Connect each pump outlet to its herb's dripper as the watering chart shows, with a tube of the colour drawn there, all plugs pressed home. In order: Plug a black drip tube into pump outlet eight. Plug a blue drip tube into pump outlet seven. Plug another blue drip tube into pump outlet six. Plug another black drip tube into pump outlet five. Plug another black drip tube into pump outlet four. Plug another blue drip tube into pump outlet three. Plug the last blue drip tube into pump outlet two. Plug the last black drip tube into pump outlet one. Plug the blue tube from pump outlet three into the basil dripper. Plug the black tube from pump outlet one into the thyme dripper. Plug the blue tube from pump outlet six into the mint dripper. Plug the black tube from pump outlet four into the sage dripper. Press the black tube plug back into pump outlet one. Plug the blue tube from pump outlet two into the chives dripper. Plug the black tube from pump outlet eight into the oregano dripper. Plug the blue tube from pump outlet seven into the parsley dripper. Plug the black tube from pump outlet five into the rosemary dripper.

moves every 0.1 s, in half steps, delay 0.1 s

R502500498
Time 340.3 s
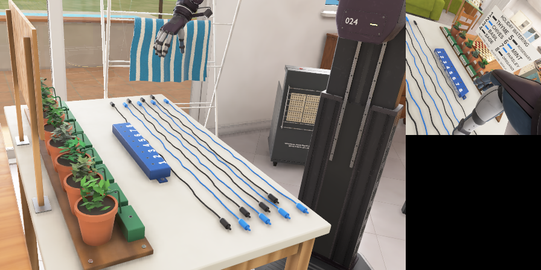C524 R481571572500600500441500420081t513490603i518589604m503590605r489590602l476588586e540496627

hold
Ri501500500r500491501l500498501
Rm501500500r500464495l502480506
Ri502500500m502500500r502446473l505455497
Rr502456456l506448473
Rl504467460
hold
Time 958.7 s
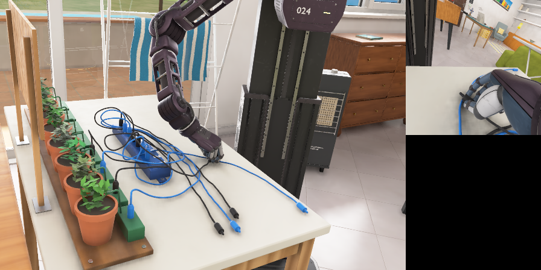C524 R518632508514595528596494473007t515531603i520551605m503550604r492534550l482534545e478548547

R502472496t497521491i500488496m498491496
R500464494t497518492i500488496m500492496r500501499
R500456494t498516493i500490496m500492496r500501499l500501499
R500452494t499515494i500493497m500492496
R500454494t500513495i500495498m500492496r500501499
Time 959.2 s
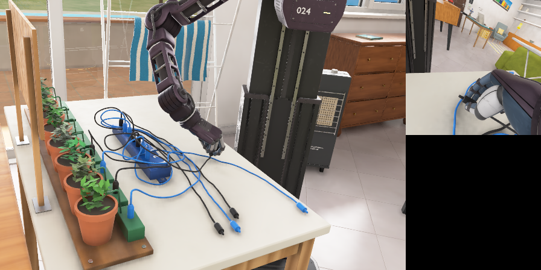C524 R518624507514595528596494473008t511530603i519550604m505552605r492535548l482535543e474543547

R500466494t501516494i499494498m500491496
R502484496t502520492i498493498m500489495
Rt503523490i498491497m500488494
Rt503523489
R502500500i498489496m499486494
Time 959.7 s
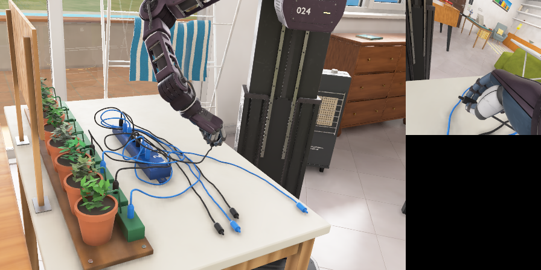C524 R517617506514595528596494473008t511530603i519549604m506552605r492536547l482535542e471538546

Rt503522491i499490497
Rt503520491m499487494
Rt503519493i499492497m499488495
Rt503514495i499495498m499491496
Rt502510497i499498499m499493497
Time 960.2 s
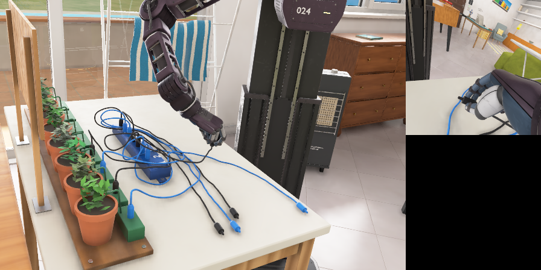C524 R517617506514595528596494473008t511530604i520548605m505551605r492536547l482535542e471538547

Rt502507498i499499500m500495498
Rt501505499i499499500m500496499
Rt501506498m500496498l500500501
Rt500507498i500497499
R502504498498500500500m500495498
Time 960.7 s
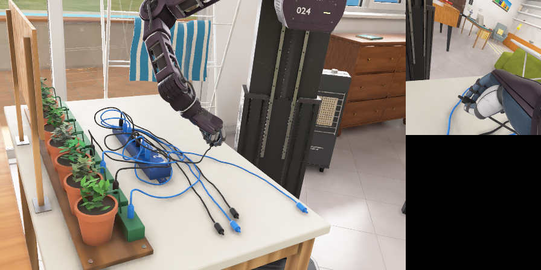C524 R517617506514595528596494473010t512529604i520550605m505551605r492536547l482535542e471538547

R502516496492500502500t500509498i500496499m500494498
R500530494486502504500t501511497i499495499e516520516
R500542494480502506500
R500548494478502508500t500508498i499497499m500495498
R500546494482500506500t500506498i500498499m500496498
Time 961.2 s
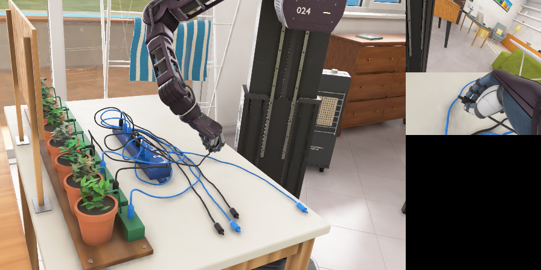C524 R517624504512598517596493473009t512529604i520549606m505551605r492536547l481535543e475543550

R500538496488500504500t500504499i500499499r500500501l501499501
R502526498t500503499m500497499r500499502l501499502
R502516498t500503499m500498499r500499503
R502508498t500502499i499500500r500499503l500499502
Rr500499503l500499502
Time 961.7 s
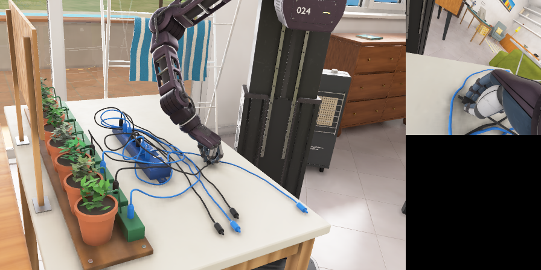C524 R517631504510599510596494473010t512528605i520549605m505551605r492535549l482534545e478547551

R502502500498500502500t501507498i500499500m500497499
Rt501512497i500496499m500495498r499500500l501500500
Rt502517495i499493498m499493497r500501498l500501498
Rt502517494i499492497m499492496r500500498
Rt501508498i499496499m500496499r500500499l500500499
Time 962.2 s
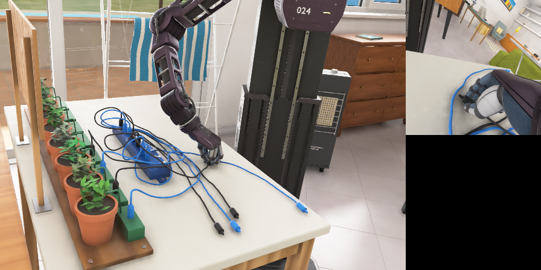C524 R517632504509599509596494473009t513529604i520550605m505551605r492535550l482534545e478547551

Rt500499500i500501500m501500500r500500501l500500501
Rt500497500i500503500m500502500r500500502
Rt500496500i500504500m500504500l500500501
Rm500503500
hold
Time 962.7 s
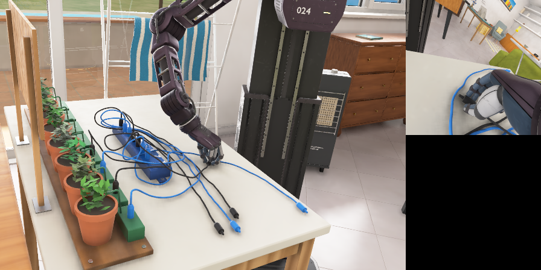C524 R517632504509599509596494473014t512526604i520552605m506553605r492534551l482534546e478547551

Ri500501500r500500502l501499502
Rt500499500r500499502
Rr500499502l501499502
Rr500500502
Rl500500502
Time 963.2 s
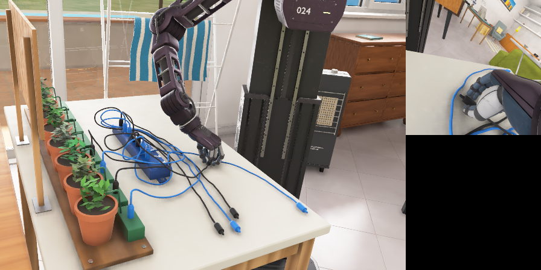C524 R517632504509599509596494473018t512524604i520555605m506555605r492533554l482533548e478547551

R500502498
R500504500r500500501
R502506500
hold
hold
